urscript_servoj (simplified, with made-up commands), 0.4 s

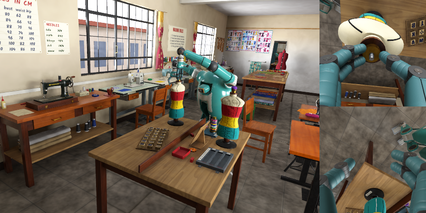R joints 111 108 -83 135 113 -90 -100, 294 -331 1072, 1 0 -100, -86 51 -1, 59, tips 0 -39 146, 12 38 146, -12 38 147. L joints 123 33 -74 48 107 -110 -106, 543 58 1210, 0 0 -100, 87 49 0, 21, tips 0 19 145, 12 -19 147, -12 -20 146. Torso joints 473. Base. Camera 1797 1561 1492, -55 -79 -27, -82 56 5
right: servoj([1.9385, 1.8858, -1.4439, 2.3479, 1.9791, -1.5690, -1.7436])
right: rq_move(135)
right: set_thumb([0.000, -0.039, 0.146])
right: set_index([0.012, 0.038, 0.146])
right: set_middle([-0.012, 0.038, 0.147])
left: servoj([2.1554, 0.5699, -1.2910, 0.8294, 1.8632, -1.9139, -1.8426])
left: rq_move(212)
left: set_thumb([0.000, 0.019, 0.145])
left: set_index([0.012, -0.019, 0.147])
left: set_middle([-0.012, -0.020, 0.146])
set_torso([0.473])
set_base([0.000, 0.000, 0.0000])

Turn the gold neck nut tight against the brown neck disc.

right: servoj([1.9378, 1.8871, -1.4442, 2.3471, 1.9790, -1.5687, -1.7459])
right: rq_move(133)
left: servoj([2.1372, 0.5580, -1.2429, 0.8344, 1.8172, -1.9274, -2.7070])
left: rq_move(243)
left: set_thumb([0.000, 0.014, 0.144])
left: set_index([0.012, -0.015, 0.146])
left: set_middle([-0.012, -0.017, 0.146])
